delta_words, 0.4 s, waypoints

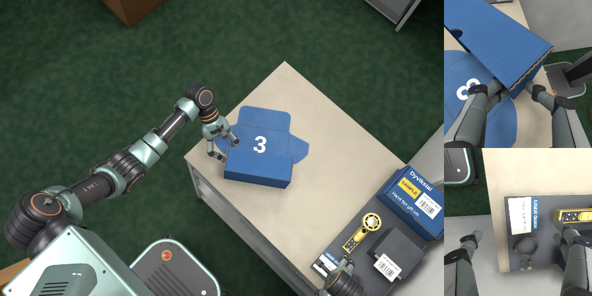R 338 1343 -12, 12 99 12, 67 -17 72, 120, tips 0 -69 146, 12 68 147, -12 68 146. L 20 1329 370, 37 73 -58, -85 1 -53, 18, tips 0 20 146, 12 -12 147, -12 -18 147. Base. Camera 2234, 0 96 28, 100 0 0

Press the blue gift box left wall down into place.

R right 0 open 1t500500500i500501500m500501500 L right 0 close 9t500494498i500507498m500505499 B500500500
